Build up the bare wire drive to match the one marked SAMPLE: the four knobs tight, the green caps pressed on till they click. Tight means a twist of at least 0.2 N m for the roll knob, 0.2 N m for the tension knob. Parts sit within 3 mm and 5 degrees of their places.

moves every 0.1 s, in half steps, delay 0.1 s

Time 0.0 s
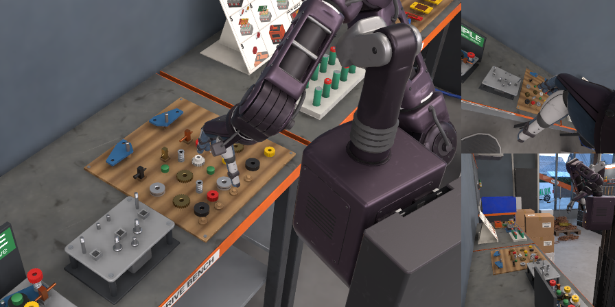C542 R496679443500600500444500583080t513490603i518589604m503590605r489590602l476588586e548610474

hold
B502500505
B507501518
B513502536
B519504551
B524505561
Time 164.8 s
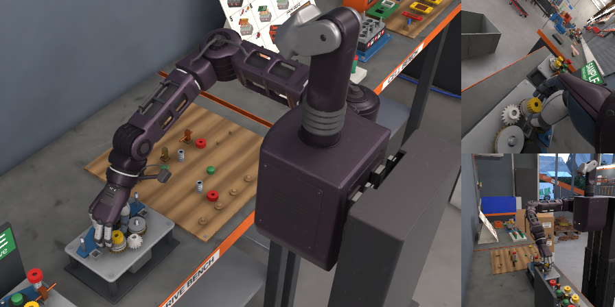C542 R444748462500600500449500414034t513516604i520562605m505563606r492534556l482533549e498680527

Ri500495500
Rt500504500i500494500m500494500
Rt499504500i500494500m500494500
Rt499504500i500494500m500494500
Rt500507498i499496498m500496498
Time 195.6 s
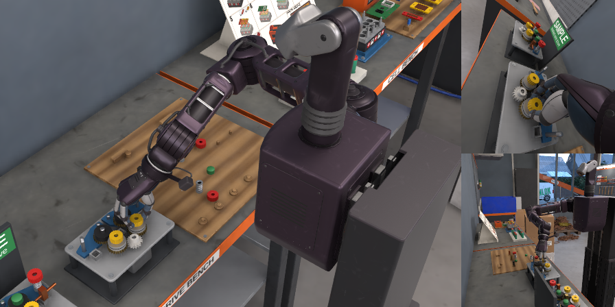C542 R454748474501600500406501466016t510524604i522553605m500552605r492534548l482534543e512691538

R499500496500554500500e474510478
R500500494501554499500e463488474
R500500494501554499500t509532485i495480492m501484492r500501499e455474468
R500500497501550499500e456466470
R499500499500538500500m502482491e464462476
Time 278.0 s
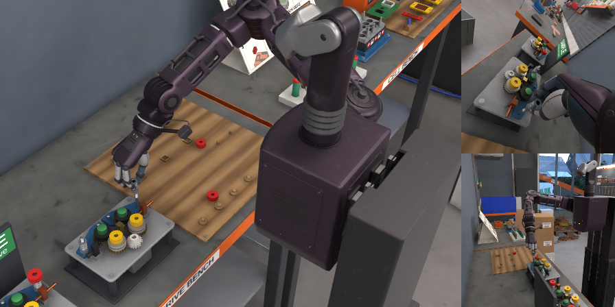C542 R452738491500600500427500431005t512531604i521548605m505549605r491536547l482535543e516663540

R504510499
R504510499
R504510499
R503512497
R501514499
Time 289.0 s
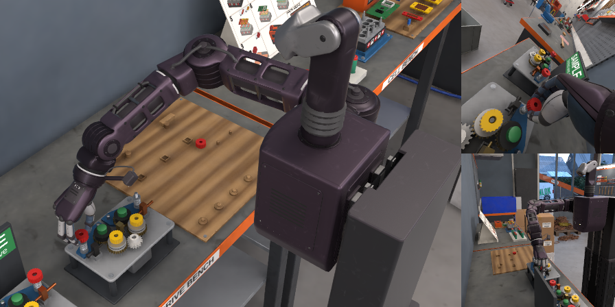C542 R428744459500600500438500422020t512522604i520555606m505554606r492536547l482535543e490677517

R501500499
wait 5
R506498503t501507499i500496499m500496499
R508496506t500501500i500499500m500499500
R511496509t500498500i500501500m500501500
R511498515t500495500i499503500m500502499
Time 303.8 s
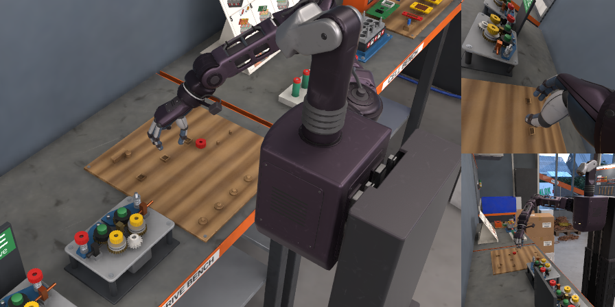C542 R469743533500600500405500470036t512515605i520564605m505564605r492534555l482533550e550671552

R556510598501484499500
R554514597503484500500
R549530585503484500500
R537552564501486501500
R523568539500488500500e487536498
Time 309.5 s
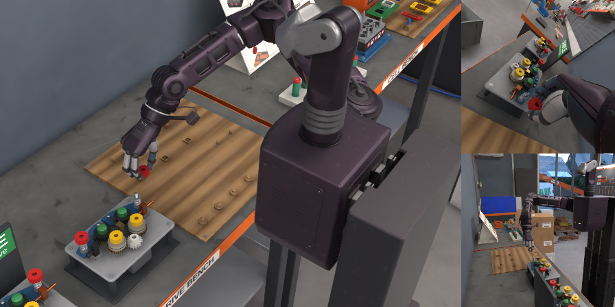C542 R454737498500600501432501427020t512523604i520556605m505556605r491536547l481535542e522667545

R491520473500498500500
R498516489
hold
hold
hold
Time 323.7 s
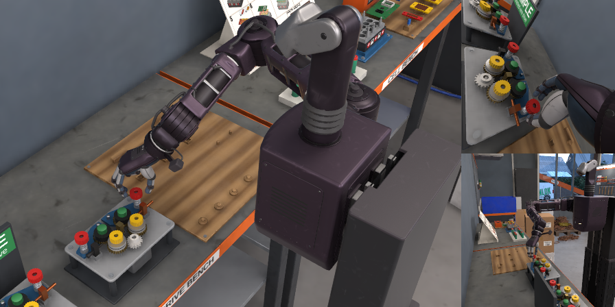C542 R452742491500600500400500494038t511514604i520564606m506565605r492535549l482534545e517680543

R557434535t501501500m500498500r500500503e568446532
R573438544r500500503l501499503e585446533
R575448543r500500502e595458532
R564460536l500500501
R550470527r500500501l500500501
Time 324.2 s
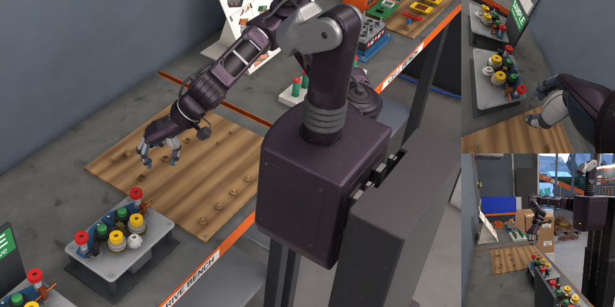C542 R467729500499600500400499495036t512515604i520564606m506564605r492534554l482533549e533670549

R535478520r500500501
R521488511
R510494505
hold
hold
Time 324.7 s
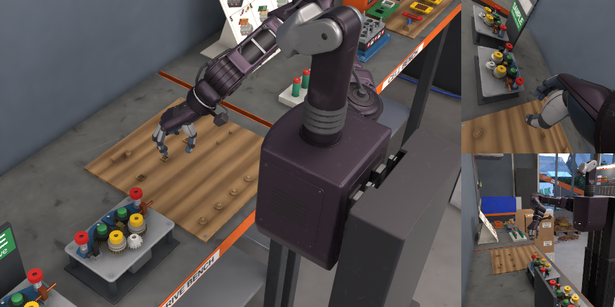C542 R473725504500600500400500494036t512515604i520564606m506564605r492534555l482533550e545667551

hold
hold
hold
hold
hold
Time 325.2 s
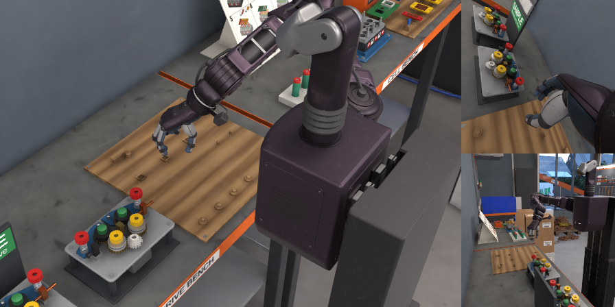C542 R473725504500600500400500494036t512515604i520564606m506564605r492534555l482533550e545667551

hold
hold
hold
hold
hold
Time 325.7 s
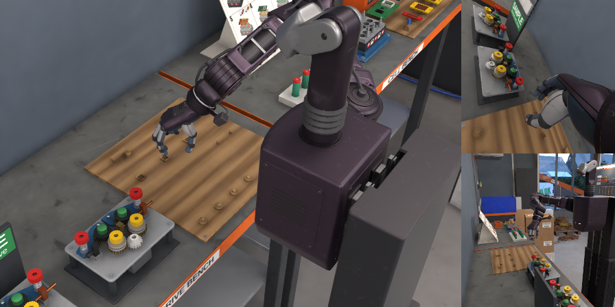C542 R473725504500600500400500494036t512515604i520564606m506564605r492534555l482533550e545667551

done
